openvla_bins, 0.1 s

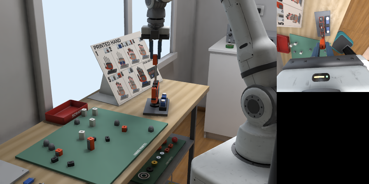R 70 -149 1349, 1 93 36, 99 4 -13, 20. Base. Camera 600, 0 -93 -36

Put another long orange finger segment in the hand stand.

128 130 129 128 128 128 0 128 128 128
